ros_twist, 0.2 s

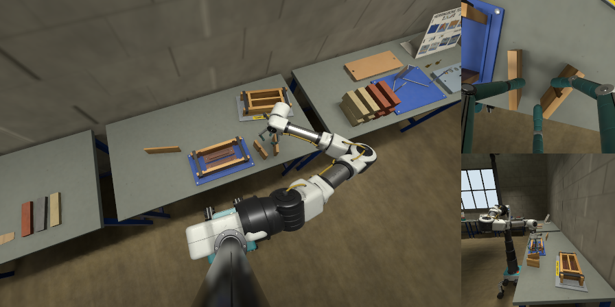R 434 -387 126, 0 -1 -100, -18 -98 1, 46, tips 0 -30 199, 26 15 200, -26 14 199. Base. Camera 28 -26 1154, 35 -10 -93, -28 -96 0

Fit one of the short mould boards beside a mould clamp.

twist: {linear: {x: -0.011, y: -0.166, z: -0.002}, angular: {x: 0.01, y: 0.00, z: -0.23}}
gripper: {position: 0.046}
thumb: {thumb_x: 0.000, thumb_y: 0.000, thumb_z: 0.000}
index: {index_x: 0.000, index_y: 0.000, index_z: 0.000}
middle: {middle_x: 0.000, middle_y: 0.000, middle_z: 0.000}
cmd_vel: {linear: {x: 0.000, y: 0.000}, angular: {z: 0.00}}
